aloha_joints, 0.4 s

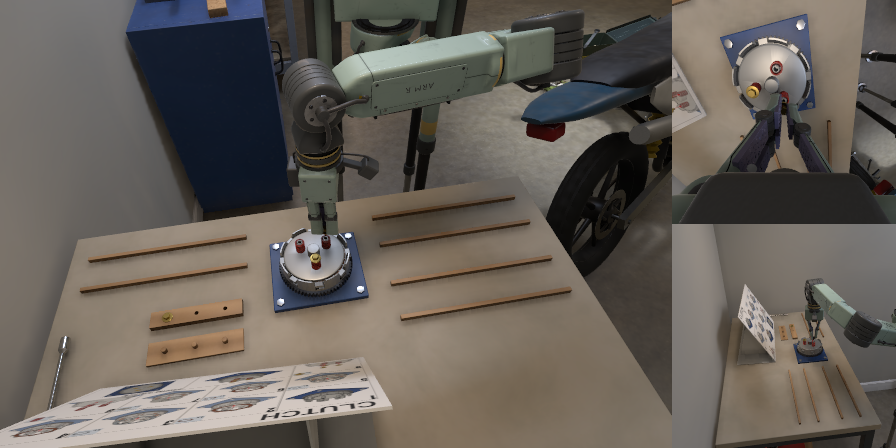R joints -51 115 76 117 61 91 -160, 613 -97 123, 0 0 -100, -100 -1 0, 6. Torso joints 619. Base. Camera 1059 -28 661, -63 -7 -77, -7 100 -4
[-0.889, 2.008, 1.319, 2.038, 1.071, 1.580, -2.790, 0.05, 0.619, 0.000, 0.000, 0.000]

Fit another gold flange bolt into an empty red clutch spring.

[-0.885, 2.007, 1.326, 2.039, 1.075, 1.578, -2.789, 0.00, 0.619, 0.000, 0.000, 0.000]
